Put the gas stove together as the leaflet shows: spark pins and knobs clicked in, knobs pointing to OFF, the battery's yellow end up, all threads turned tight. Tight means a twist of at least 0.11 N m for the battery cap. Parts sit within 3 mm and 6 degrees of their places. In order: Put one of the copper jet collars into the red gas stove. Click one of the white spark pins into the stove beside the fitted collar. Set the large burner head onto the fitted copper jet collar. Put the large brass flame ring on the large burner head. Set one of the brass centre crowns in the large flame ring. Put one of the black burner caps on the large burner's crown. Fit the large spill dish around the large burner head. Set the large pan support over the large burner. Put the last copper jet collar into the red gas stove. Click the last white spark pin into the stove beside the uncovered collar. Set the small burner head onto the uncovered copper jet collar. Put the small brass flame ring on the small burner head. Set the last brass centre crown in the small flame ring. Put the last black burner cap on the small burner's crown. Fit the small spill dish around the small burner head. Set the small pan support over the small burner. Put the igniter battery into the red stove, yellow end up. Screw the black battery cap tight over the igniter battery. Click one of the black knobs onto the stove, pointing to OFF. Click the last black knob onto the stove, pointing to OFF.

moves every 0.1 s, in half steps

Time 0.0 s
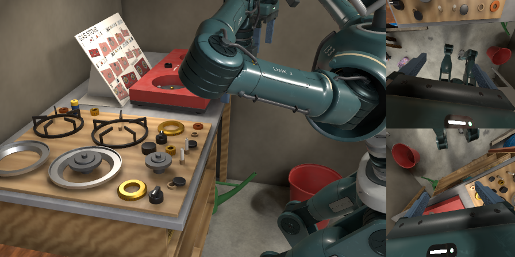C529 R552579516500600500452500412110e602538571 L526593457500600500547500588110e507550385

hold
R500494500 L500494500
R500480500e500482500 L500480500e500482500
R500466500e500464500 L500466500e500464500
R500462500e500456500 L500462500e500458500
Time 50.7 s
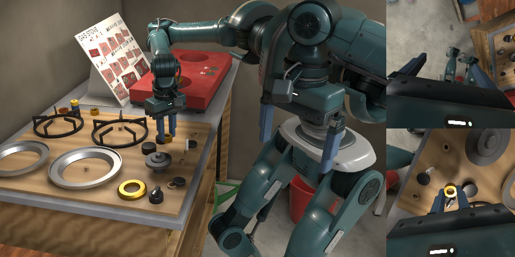C529 R479633476500600500422500437027e474578549 L541585373500600500435500576110e604552338

R463432581e544458582
R464438589e554466582
R467446595e564472583
R470456600
R475466605
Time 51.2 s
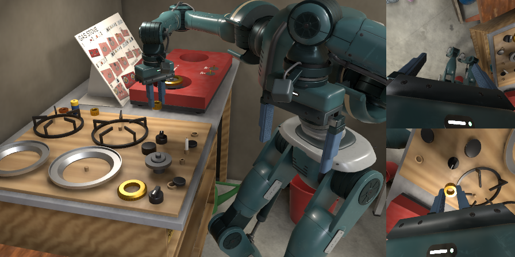C529 R471618501500600499422500437027e489569571 L541585373500600500435500576110e604552338

R481472608
R488476611
R494476610
R502478611
R508480612502500502500e597496537
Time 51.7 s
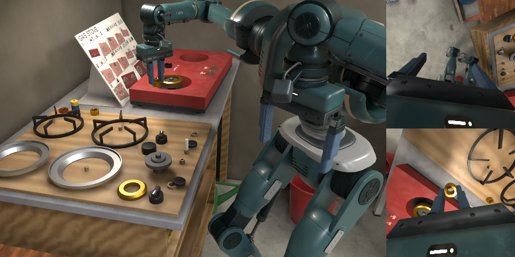C529 R469612527500600499422500437027e514565587 L541585373500600501435500576110e604553338

R513486613e598498528
R516490611e595500521
R522496612e596498515
R528504611e592498507
R530512607e585498502
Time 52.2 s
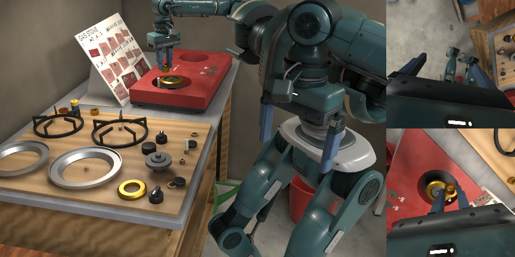C529 R475611560500600500422499437027e540565592 L541585373500600500435500576110e604553338

R530520596e568502497
R521530565e546502496
R510534535e524502498
R504522512
R500508502
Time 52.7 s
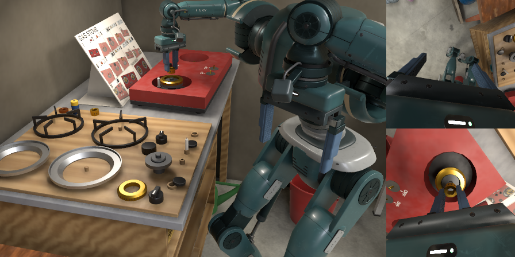C529 R479617572500600500422500437027e552565592 L541585373500600500435500576110e604552338

hold
hold
R500508500
R500516500
R500520500
R500518498
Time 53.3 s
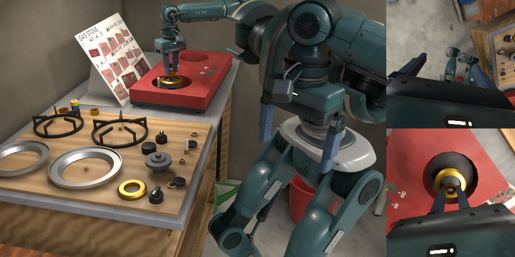C529 R479621572500600500422500437027e552565592 L541585373500600500435500576110e604552338

R498514498
R498514500
R500512502
R500512500
R500510500
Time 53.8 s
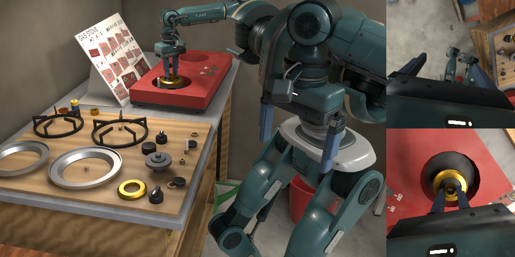C529 R479624572500600500422500437027e551565592 L541585373500600500435500576110e604552338

R500506500
R500502500
hold
hold
R500500500500500500512
hold
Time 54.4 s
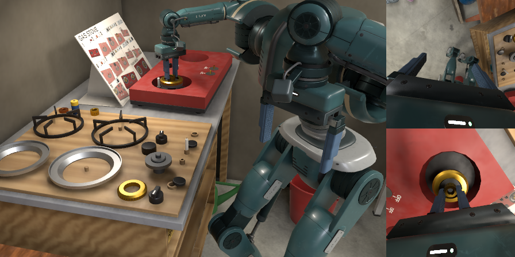C529 R479625572500600500422500437027e551565592 L541585373500600500435500576110e604552338

hold
hold
R500490498
R499470494e500502500
R493460473500504500500e482504501
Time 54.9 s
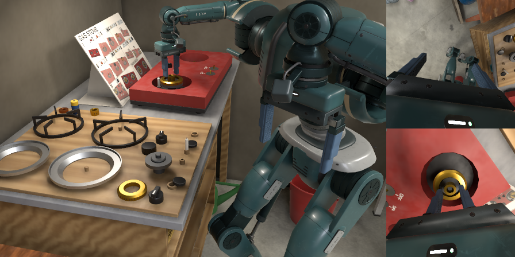C529 R479621571500600500422500438039e551565592 L541585373500600500435500576110e604553338

R482462440500510500500e460500503
R475472411500516500507e436500503
R473484397500522498500
R474490393500526500500
R478496392500530500500
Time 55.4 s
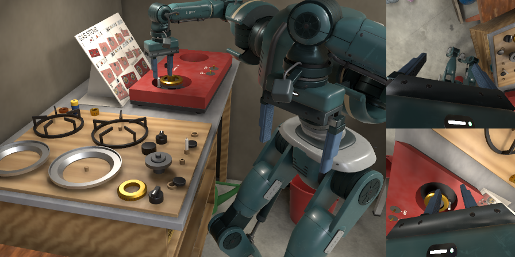C529 R472616546500600501412500453046e534565592 L541585373500600500435500576110e604553338

R484498391498532500500
R488500389498534500500
R492500390500536500500
R496500391500538500500
R500502391498538500500
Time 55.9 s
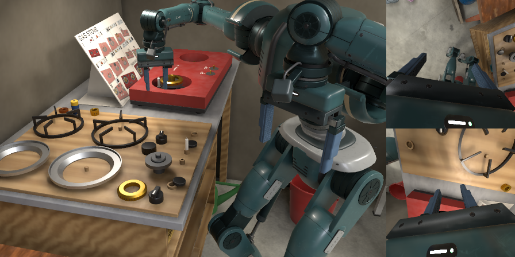C529 R470615517500600501401500483046e508566584 L541585373500600500435500576110e604553338

R504504392498540500500
R507506395500540500500e410506434 Le500500500
R511506397500540500500
R513506396498540500500
R520510397498538500500
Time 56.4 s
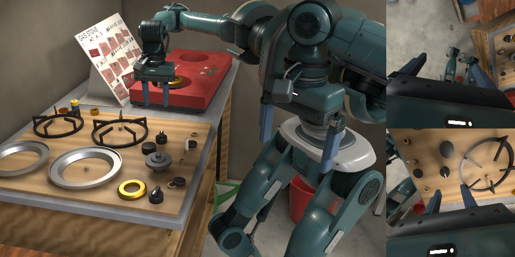C529 R473617489500600500402500518046e484568565 L541585373500600500435500576110e604553338

R522510397500538500500
R524510397500540500500
R527512396498540500500e450504395
R532514397498538500500e458502395
R534516397500536500500 Le502498502
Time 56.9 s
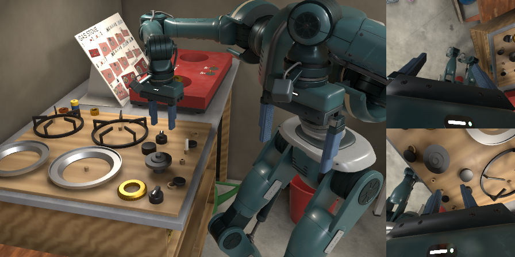C529 R479620465500600500412500548046e469570538 L541585373500600500435500576110e604552338

R536516397500534500500
R540516396498532500500
R542524400498530500500
R538536411500528500500
R531554428500524500500
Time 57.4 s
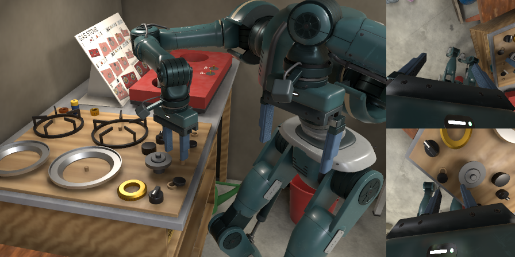C529 R489626438500600501429499571046e465574509 L541585373500600500435500576110e604552338

R522562452498518500500
R511556478498512500500
R501538496498508500500
R498518502
hold
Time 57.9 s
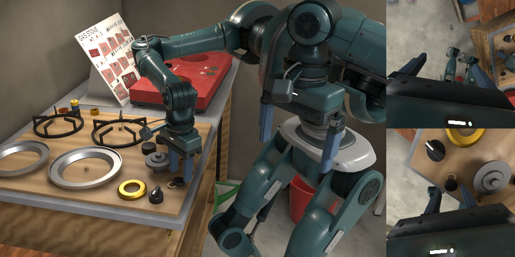C529 R491638432500600500438500578046e467580502 L541585373500600500435500576110e604552338

hold
R498514500
R494528499
R494530499
R498522498
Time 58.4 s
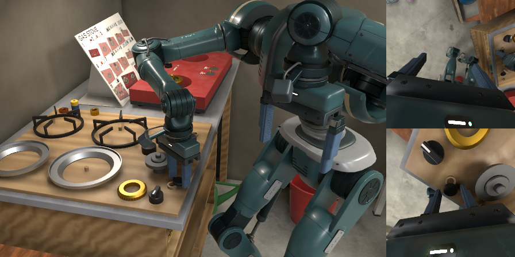C529 R490643432500600500437500578046e467582503 L541585373500600500435500576110e604552338

R500514500
hold
hold
R500498500500500498460
R500498500500500498460
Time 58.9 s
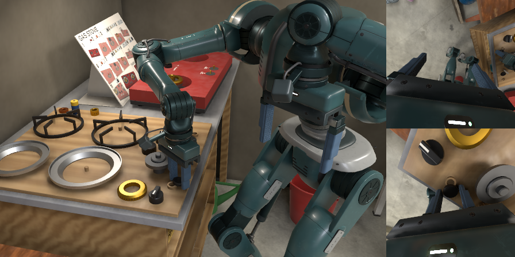C529 R490644432500600500437500578035e468583503 L541585373500600500435500576110e604552338

R500500500500500500460
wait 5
R500502502
hold
hold
hold
R499480504
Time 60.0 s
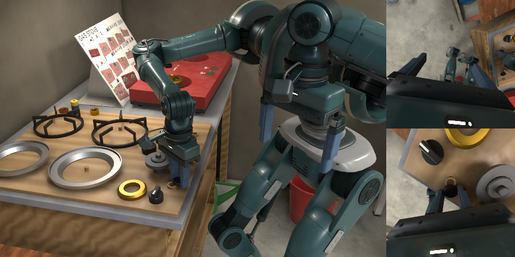C529 R491644432500600500437500578032e467583503 L541585373500600500435500576110e604552338

R496456513
R487432531
R478422552
R473420569502500498500
R470424578
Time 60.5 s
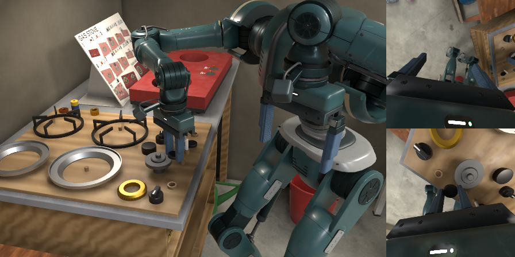C529 R487627442500600500437500578032e465575514 L541585373500600500435500576110e604552338

R471432582
R470438586502498500500
R469448592
R470460598504500497500
R471474604
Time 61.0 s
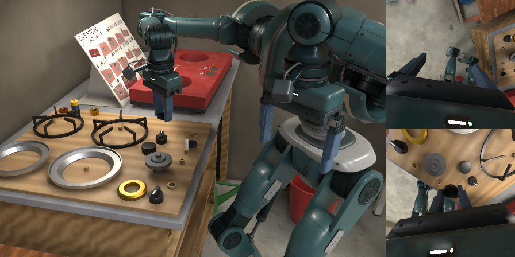C529 R479612466502600501437500578032e469568539 L541585373500600501435500576110e605552338

R473484606
R475488609502500498500
R479488609504500497500
R484488610
R486488610502500498500
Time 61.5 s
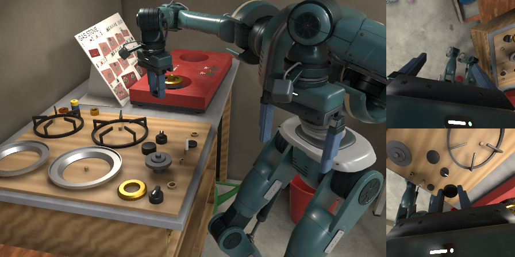C529 R473608495503600502437500578032e484567566 L541585373500600501435500576110e605552338

R490488611502500498500
R492486611
R494486610504500499500
R498488610504500497500
R502488611e586502545
